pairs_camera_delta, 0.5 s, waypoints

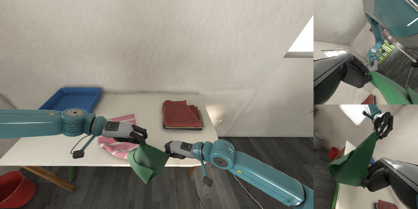R 60 227 531, -31 59 75, -83 -55 9, 0, tips 14 45 122, 21 55 125, 4 54 124. L -60 135 432, 57 55 62, -82 36 43, 1, tips 17 -41 123, 21 -57 126, 3 -57 125. Base. Head 0 42. Camera 711, 0 -74 -67

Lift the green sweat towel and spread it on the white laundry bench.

R: position x=-4 y=-12 z=+12 thumb thumb_x=+6 thumb_y=+31 thumb_z=-18 index index_x=-2 index_y=-25 index_z=-13 middle middle_x=+1 middle_y=-10 middle_z=-5 | L: position x=-4 y=-12 z=+12 grip=-1 thumb thumb_x=+4 thumb_y=-33 thumb_z=-18 index index_x=-1 index_y=+27 index_z=-13 middle middle_x=+2 middle_y=+12 middle_z=-6 | base forward=-16 left=-3 turn_left=-0.1
